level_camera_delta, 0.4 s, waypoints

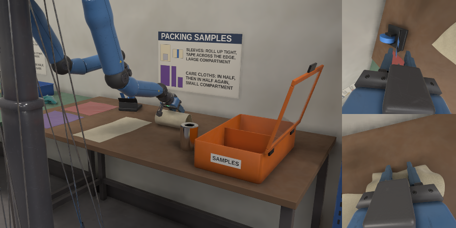R 42 482 1802, 43 63 65, 83 0 -55, 43. L -257 380 1994, 12 82 56, -17 57 -80, 34. Base. Camera 560, 0 27 96, 100 0 0

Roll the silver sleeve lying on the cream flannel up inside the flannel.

R510514514499500501500 L500500500 B500500500
